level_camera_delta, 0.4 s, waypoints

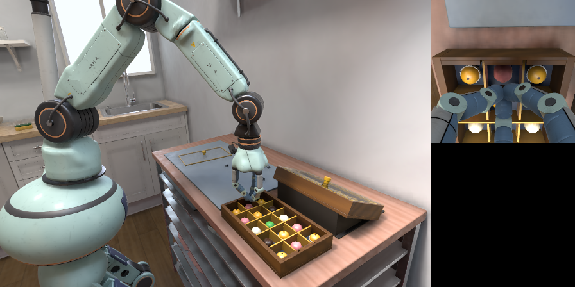R 70 363 587, -1 100 0, 100 1 -4, 0, tips 0 -7 146, 7 4 147, -6 4 147. Base. Camera 425, -2 32 95, 100 8 0

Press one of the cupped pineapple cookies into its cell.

R514501466t500503498i494497497m505498497
